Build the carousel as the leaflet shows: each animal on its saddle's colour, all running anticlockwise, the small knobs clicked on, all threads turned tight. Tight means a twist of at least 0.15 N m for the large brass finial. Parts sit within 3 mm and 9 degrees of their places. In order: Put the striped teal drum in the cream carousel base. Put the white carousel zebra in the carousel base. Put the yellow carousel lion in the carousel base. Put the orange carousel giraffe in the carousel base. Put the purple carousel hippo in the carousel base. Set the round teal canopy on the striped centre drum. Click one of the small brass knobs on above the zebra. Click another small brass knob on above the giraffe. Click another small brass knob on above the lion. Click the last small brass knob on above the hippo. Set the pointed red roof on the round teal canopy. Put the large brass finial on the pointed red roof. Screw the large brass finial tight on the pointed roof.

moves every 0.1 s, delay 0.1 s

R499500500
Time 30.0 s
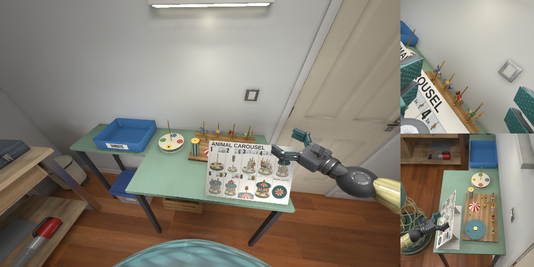C538 R584591354452507588583472548112e680560209

B500500505
B500500517
B500500532
R498500502 B500500546
R498500502 B500500558
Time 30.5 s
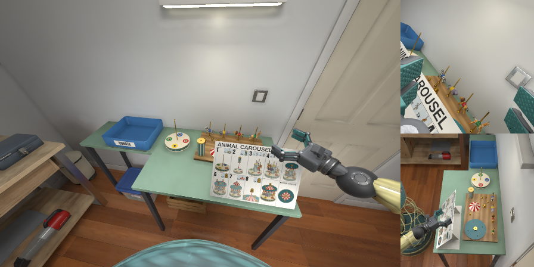C538 R584591354452507588583472548112e680560209

R498500501 B500500566
R498500501 B500500570
B500500569
B500500563
B500500553
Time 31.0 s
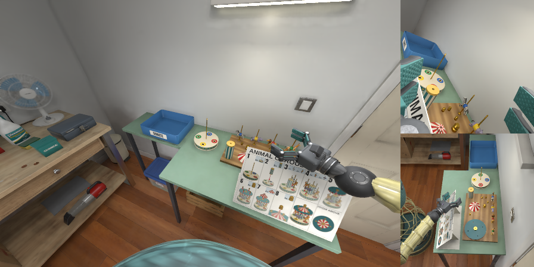C538 R584592354452508588583472548112e680559205

B500500540
R500499498 B500500525
R501499498
hold
hold
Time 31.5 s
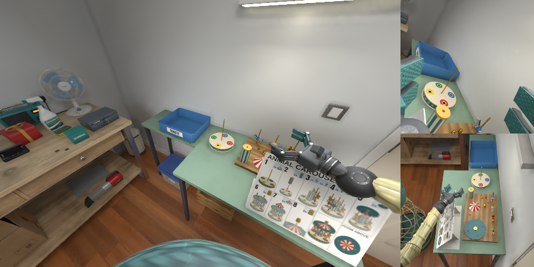C538 R584591354453507588583472548112e680559209

R500500500
hold
hold
R498503505499502500500
R496507513498505500466
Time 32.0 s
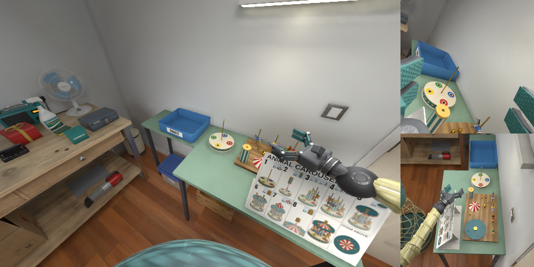C538 R584591354453507588584472547112e680560209

R494509525496508500500e494463542
R493507533494511500500e488452555
R492501536493514500500e483449560
R491497535492516500500e477448559
R489492529492517501500
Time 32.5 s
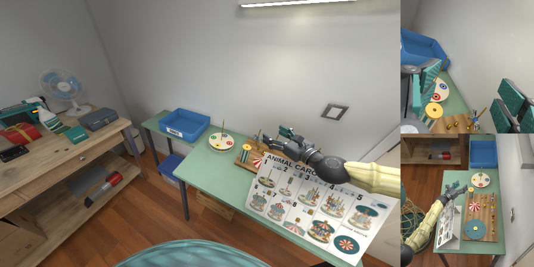C538 R581594371472517595592477531078e673536237

R487488522492517501500
R485487515491517502500
R483488510491517502500
R482491504492516502500
R481494499492516503500
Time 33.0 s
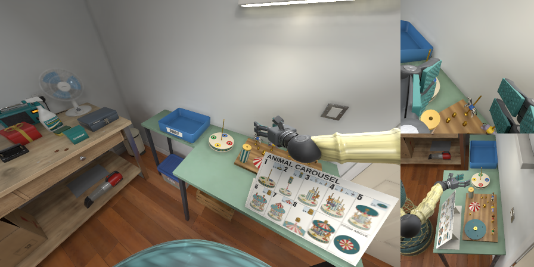C538 R574589378500531595598483506078e654508259

R480498494492517504500
R479503491492517504500e455467533
R478510490492517504500e456474535
R478516490492517505500e459483537
R479525490493516505500e461494540
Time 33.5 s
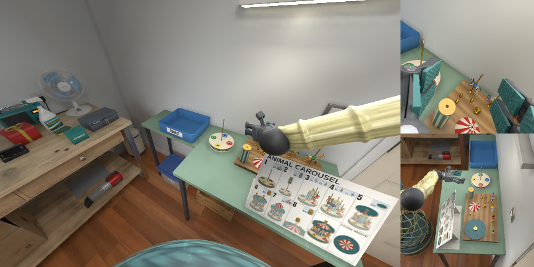C538 R563592374525545586597490477078e633494277

R480531492493516506500e464502544
R482539496494516506500e468512548
R485546501494516506500e471521550
R493549509495514506500
R500547515496511506500
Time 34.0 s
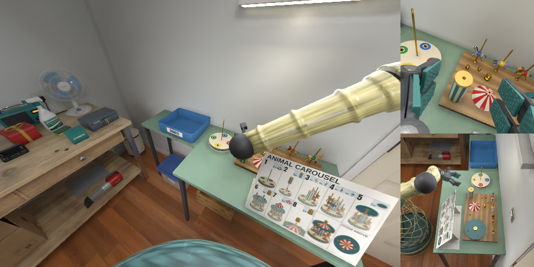C538 R556611373540557572588496453078e619498297

R507543520497509505500
R511536523497507503500
R511526520498504502500
R509516514
R505507507500500501500
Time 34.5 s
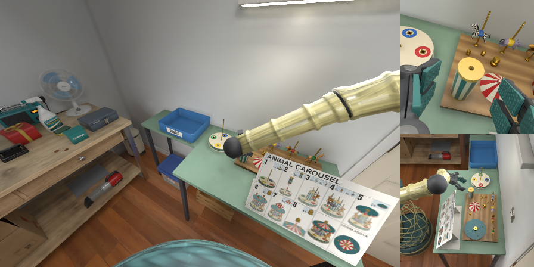C538 R560631383546563563581499442078e616514312

R502502501
R500500499500500500500
hold
R500500500
R502505502
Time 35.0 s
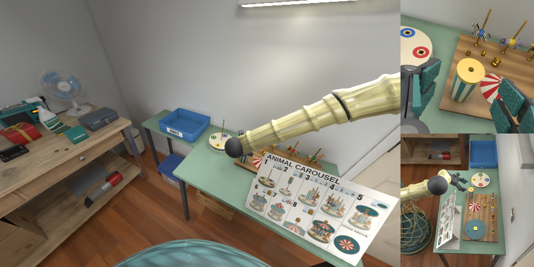C538 R561632385546563563581500442078e617516313

R505512504
R508518507
R510520510
R511521511
R510520513
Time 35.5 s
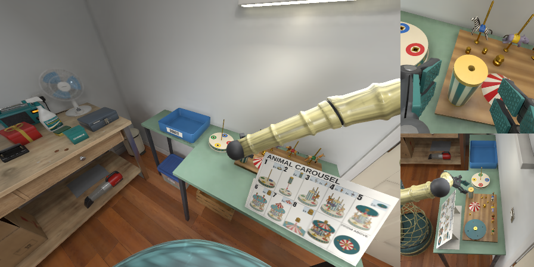C538 R565641389546563563581499442078e619523316

R510517513
R509514513500500499500
R507510510
R504507506
Re500499500
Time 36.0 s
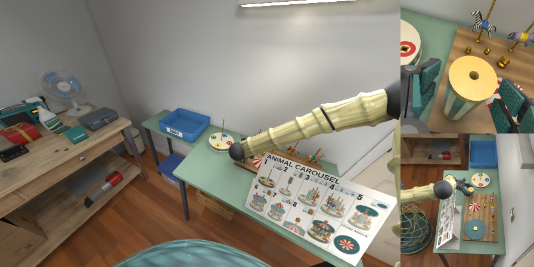C538 R569648394546563563581499441078e619528318

R501500501
hold
R500500500500500500460
R500500500500500500460
R500500499500500500460
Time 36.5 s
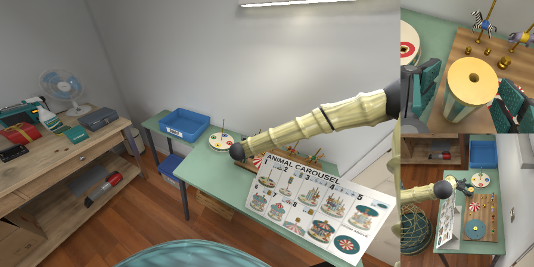C538 R570648395546563563581499442072e619528318

R499500499500500500460
R499500500500500500490
R500500500500500500490
R500500500500500500490
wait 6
R499500501
hold
hold
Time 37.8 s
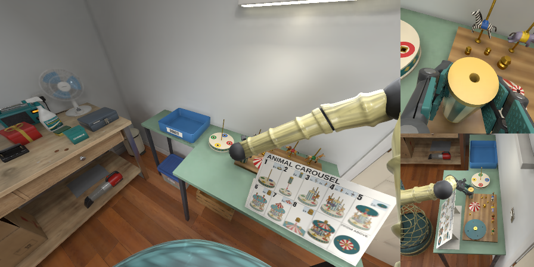C538 R570648395546562563581499441051e619528318

hold
R499491500
R499480500500499500500
R498467502500498500500
R496458505500496500500
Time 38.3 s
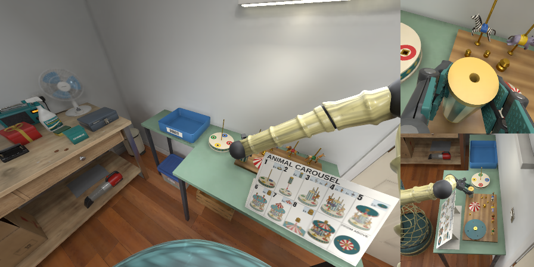C538 R570644395546562563581499442051e619525316

R492453510500495500500
R489453516500494500500e497471483
R485456523500492500500e494475487
R481460529500491500500e492481492
R479464532500491500500
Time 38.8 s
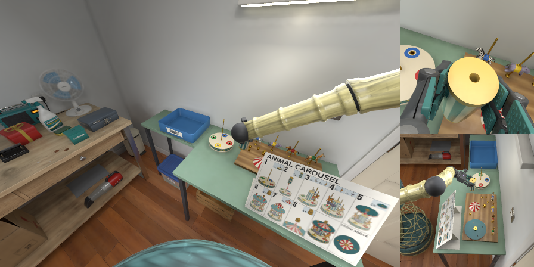C538 R565621402539563567587499451051e619511308

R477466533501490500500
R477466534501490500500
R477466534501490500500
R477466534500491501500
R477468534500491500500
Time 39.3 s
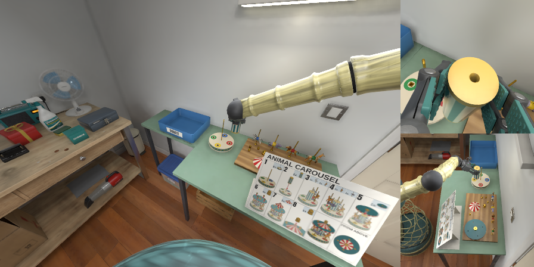C538 R553603420527563573594499466051e613505307

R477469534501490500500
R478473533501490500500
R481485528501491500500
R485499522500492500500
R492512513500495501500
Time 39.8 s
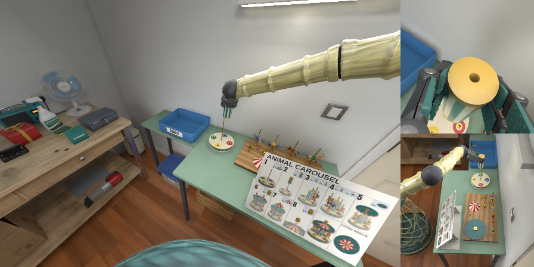C538 R542589438514563576598499483051e606504311

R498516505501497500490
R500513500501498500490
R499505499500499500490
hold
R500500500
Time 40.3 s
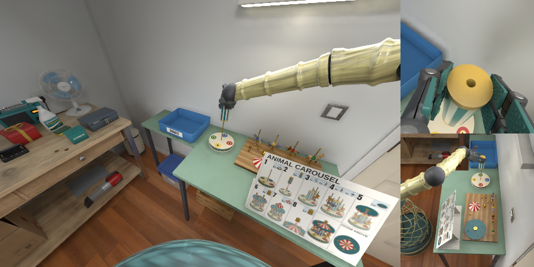C538 R540594441510563577599499489049e606508314

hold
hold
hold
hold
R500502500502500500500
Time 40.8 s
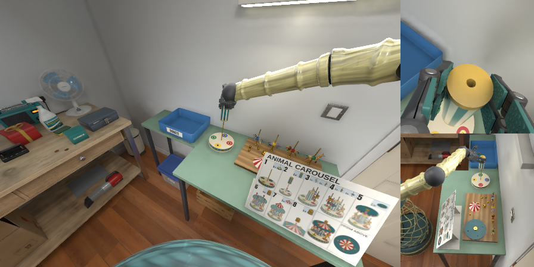C538 R540594441510563577599499489049e606508314

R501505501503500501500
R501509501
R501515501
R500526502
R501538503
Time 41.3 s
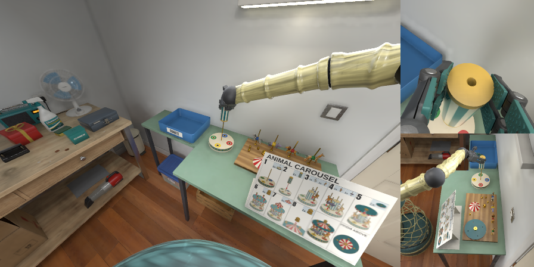C538 R540596442509559580599500489050e608510316

R501547504
R501548504499500500500
R501536502
R500525499
R500527499
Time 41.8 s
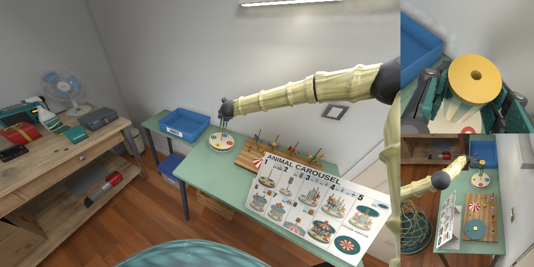C538 R541615442510561579599500488049e608521322

R501532501e499517509
R501531500e498516509
R501528499
R501528500
R502530500
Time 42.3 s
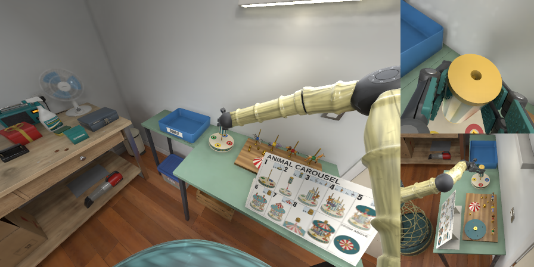C538 R541630442510561579599500488049e608529325

R502526500
R502521500
R502514500
R502509500
R502504500
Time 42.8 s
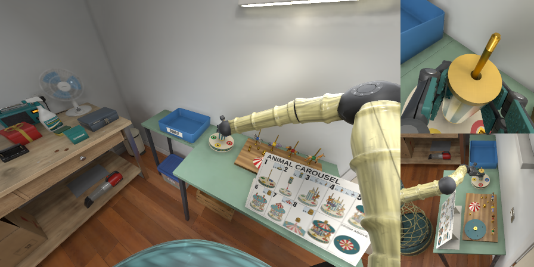C538 R540642441509561579599500489049e608538329

hold
hold
R501499500500500500518
R500499500
hold
